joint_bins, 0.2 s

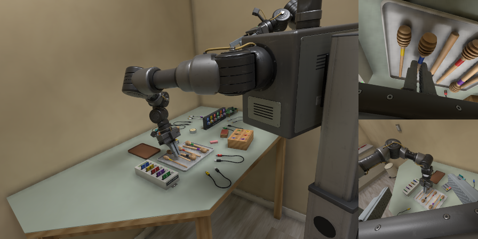R joints 90 37 -35 144 -70 -2 -41, 395 -45 505, 33 88 -35, 93 -36 -4, 110. L joints 87 30 -120 79 -67 27 -21, 480 274 34, -39 -15 -91, 35 -94 0, 6. Torso joints 765. Base. Camera -371 644 543, 85 -40 -34, -46 -88 -11

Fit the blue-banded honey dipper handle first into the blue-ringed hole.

128 128 128 127 128 128 127 255 133 130 130 133 124 130 130 1 128 128 128 128
